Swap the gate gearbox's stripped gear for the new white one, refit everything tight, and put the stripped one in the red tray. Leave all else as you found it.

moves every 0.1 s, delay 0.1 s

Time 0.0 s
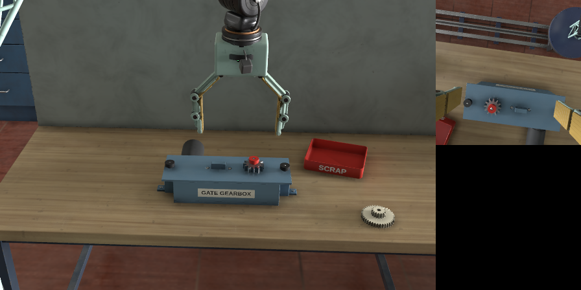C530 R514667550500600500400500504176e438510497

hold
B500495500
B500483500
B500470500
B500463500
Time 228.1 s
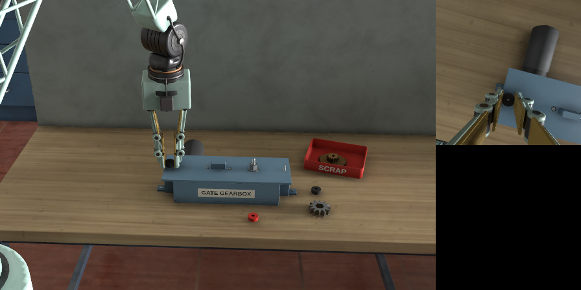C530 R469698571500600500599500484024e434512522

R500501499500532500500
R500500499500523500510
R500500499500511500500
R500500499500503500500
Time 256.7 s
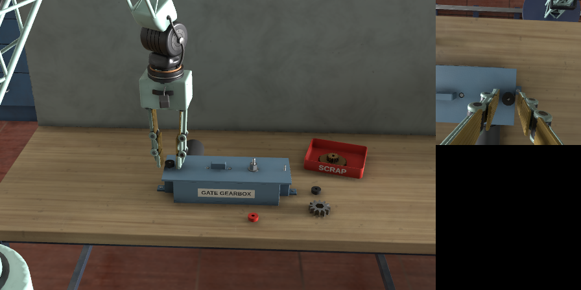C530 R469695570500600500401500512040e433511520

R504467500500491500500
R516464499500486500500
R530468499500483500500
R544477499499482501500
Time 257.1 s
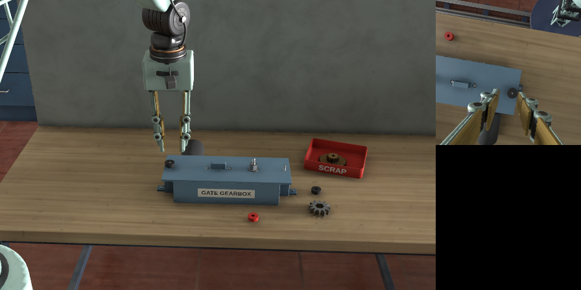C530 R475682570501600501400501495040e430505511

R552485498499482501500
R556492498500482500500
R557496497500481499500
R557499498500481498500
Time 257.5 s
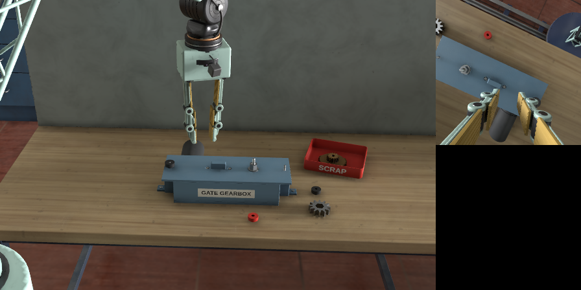C530 R497677569498600500405499468040e441509509

R558502498500482498500
R558505497500482498500
R557508497500482498500
R557511498500481498500
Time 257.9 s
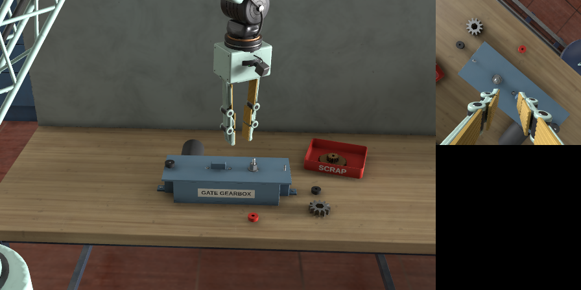C530 R521678568498600500417498444040e455517510

R556514498500481498500
R556517498500482498500
R554520498501482498500
R553524498501482497500
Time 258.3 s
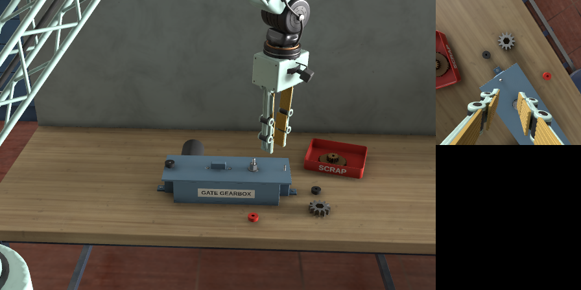C530 R544684567497600499435498424040e470528512

R551528497501481497500
R547534498501481497500
R541539498501482498500
R531542499500485498500
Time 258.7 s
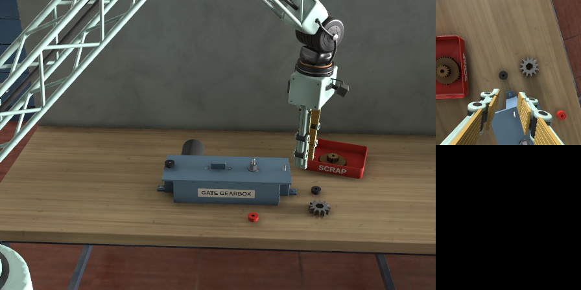C530 R563697566498600500457499410040e485543514

R521542500500488497500
R511532500501493497500
R505521500
R502510499
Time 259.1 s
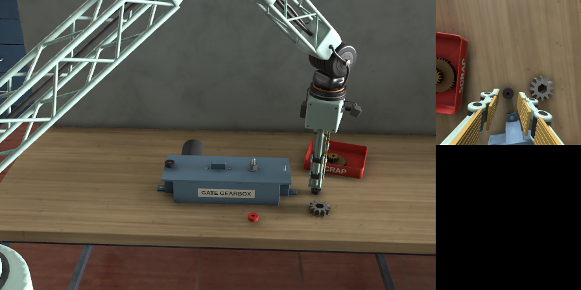C530 R569710566499600500468499405040e492553517

hold
hold
hold
R500504501
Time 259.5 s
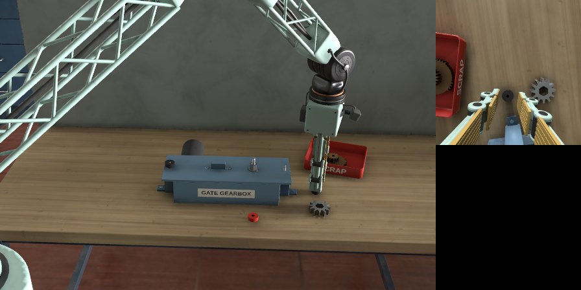C530 R569711566500600500468500405040e491553517

R500507500
R501511500
R501511500
R500510500
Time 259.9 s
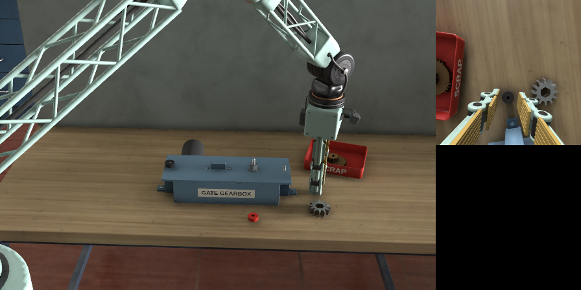C530 R569715566500600500468500405040e493555517

R500508500
hold
R500502500
R499500500500499500483
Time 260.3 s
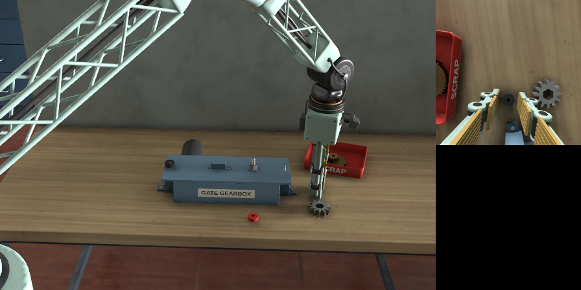C530 R569717566500600500468500405040e493556518

hold
hold
hold
hold
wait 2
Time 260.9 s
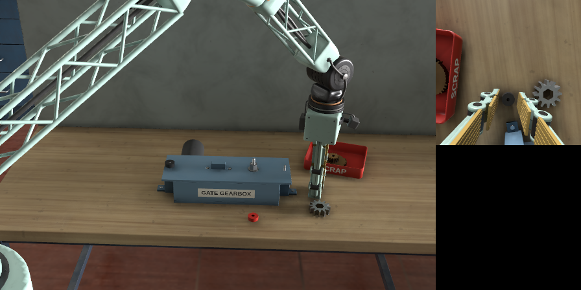C530 R569717566500600500469500405039e493556518

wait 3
R500500500500500500496
hold
hold
R500494500
R500487500
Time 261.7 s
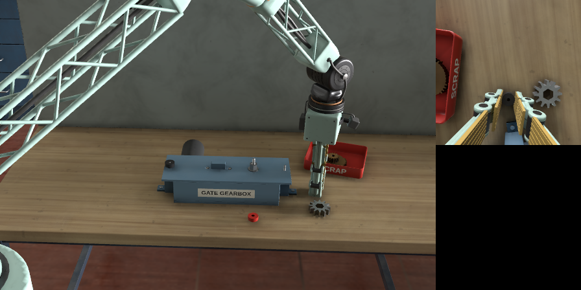C530 R569717566500600500469500405025e493556518

R498476500500497500500
R494468500500493500500
R486459501500489500500
R477456501499487500500
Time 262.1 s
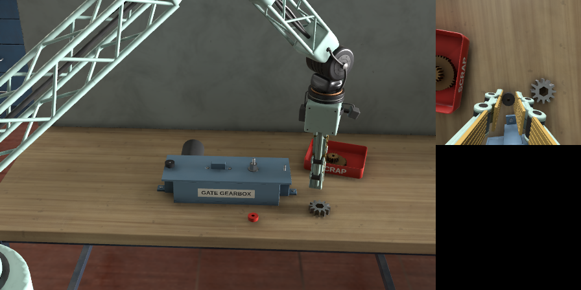C530 R567706566501600500475501403025e487547515

R467460502499486501500
R461467502499486502500
R462482501499489502500
R469495501499491502500
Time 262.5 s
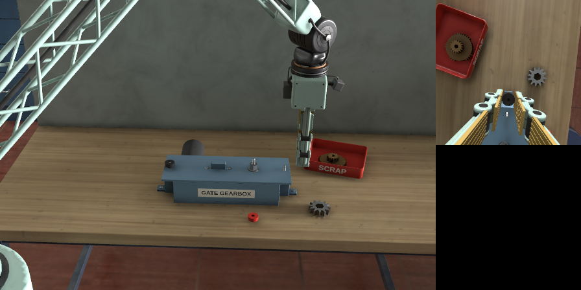C530 R554691567502600501495501400025e475533513

R481507501
R492512500
R498509500
R500504500
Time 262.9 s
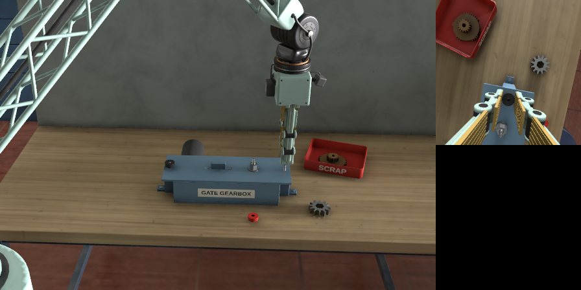C530 R547693567500600500501500400025e474533514

hold
hold
R500503500
R500505500
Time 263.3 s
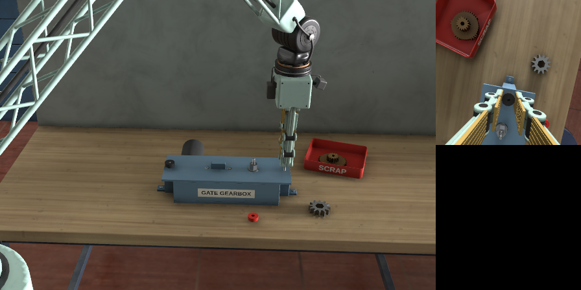C530 R547693567500600500501500400025e474533514

R500508501
R500508500
R500509500
R500508500
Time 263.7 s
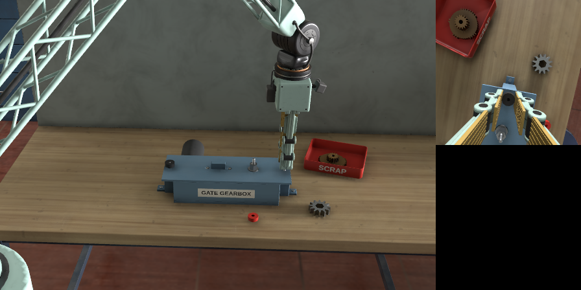C530 R547697567500600500501500400025e475535515

hold
R500502500
hold
hold
R500502500500509500490
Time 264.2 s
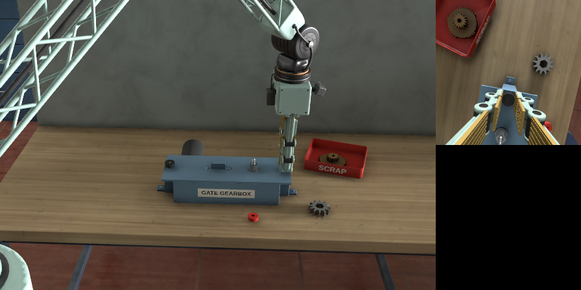C530 R547698567500600500501500400025e475535515

R500502500500520500500
R500502500500531500500
R500502500500538500500
R500502500500542500500
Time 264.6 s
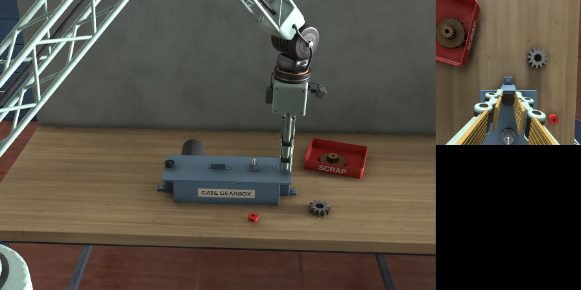C530 R547698567500600500468500405024e475535515

R500502500500542500500
R500502500500542500500
R500502500500542500500
R500502500500542500500
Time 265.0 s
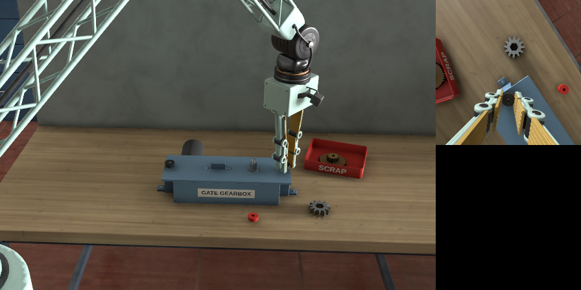C530 R547698567500600500420500441024e475535515

R500502500500542500500
R500502500500542500500
R500502500500542500500
R500502500500542500500
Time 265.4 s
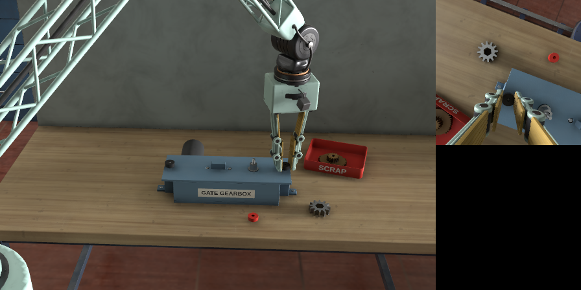C530 R547698567500600500400500505024e475535515

R500502500500542500500
R500501500500542500500
R501501500500542500500
R501501500500542500500
